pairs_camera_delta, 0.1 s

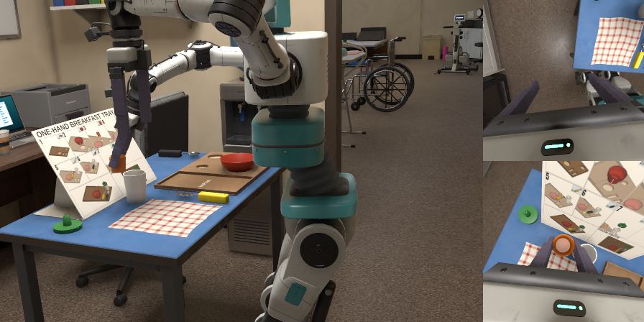R -378 1 1638, -37 88 29, 12 -27 96, 49. L -234 -84 1193, 4 96 26, 17 -27 95, 128. Base. Camera 1331, -4 -96 -26

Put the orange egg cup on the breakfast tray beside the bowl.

R: position x=+21 y=-26 z=+37 rotation rx=+0.1 ry=+0.2 rz=-0.4 grip=-9 | L: position x=+0 y=-1 z=+0 | base forward=+0 left=+0 turn_left=+0.0
